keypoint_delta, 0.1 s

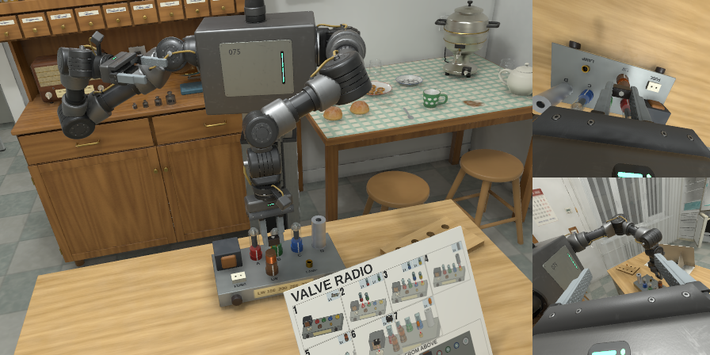R -325 389 1185, 96 7 -27, -27 2 -96, 110. L -36 751 915, 4 99 -17, -97 0 -25, 29. Base. Camera 912, -4 53 85, 100 7 0

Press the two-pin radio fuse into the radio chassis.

R500500500 L446517492506500503488501496 B500500500
